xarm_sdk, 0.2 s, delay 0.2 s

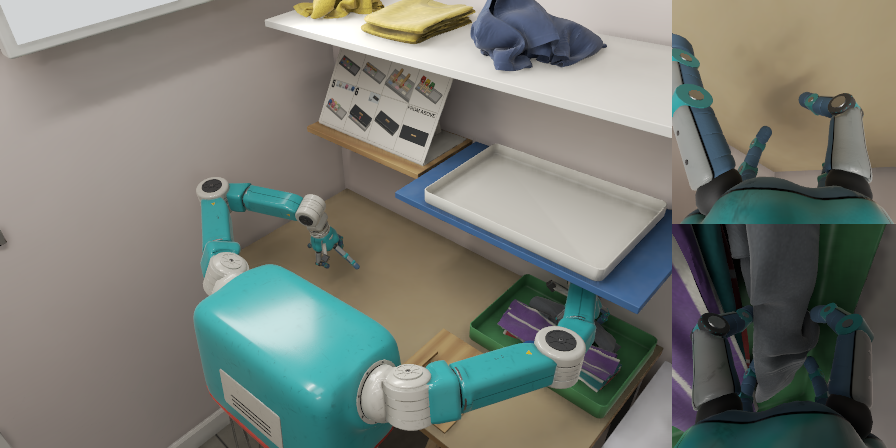R 674 -385 28, 29 -2 -96, 62 -76 20, 76, tips 0 -45 123, 45 0 123, 0 45 123, -45 0 123. L 421 271 95, 28 -2 -96, -96 -4 -28, 47, tips 0 30 123, 96 0 108, 0 -30 123, -92 0 112. Base. Camera -451 -660 1153, 56 58 -59, 67 -74 -8
right.set_servo_cartesian([673.8, -385.4, 28.4, 168.2, -12.2, 41.6])
right.set_gripper_position(514)
right.move_thumb(0.0, -45.0, 123.2)
right.move_index(44.5, 0.0, 123.4)
right.move_middle(0.0, 44.6, 123.0)
right.move_ring(-44.9, 0.0, 123.4)
left.set_servo_cartesian([420.6, 271.1, 95.0, -163.8, -1.5, -88.1])
left.set_gripper_position(319)
left.move_thumb(0.0, 30.3, 122.9)
left.move_index(96.2, 0.0, 108.3)
left.move_middle(0.0, -30.4, 123.3)
left.move_ring(-92.0, 0.0, 112.2)
base.move(0.0, 0.0, 0.0)

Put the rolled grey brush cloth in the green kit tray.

right.set_servo_cartesian([672.6, -384.9, 31.7, 168.2, -12.2, 41.6])
right.move_thumb(0.0, -44.9, 123.3)
right.move_index(45.0, 0.0, 123.3)
right.move_middle(0.0, 44.4, 123.0)
right.move_ring(-44.7, 0.0, 123.5)
left.set_servo_cartesian([420.6, 271.2, 94.9, -163.8, -1.5, -88.1])
left.set_gripper_position(321)
left.move_thumb(0.0, 30.4, 122.9)
left.move_index(96.7, 0.0, 107.8)
left.move_middle(0.0, -30.8, 123.4)
left.move_ring(-95.9, 0.0, 108.3)
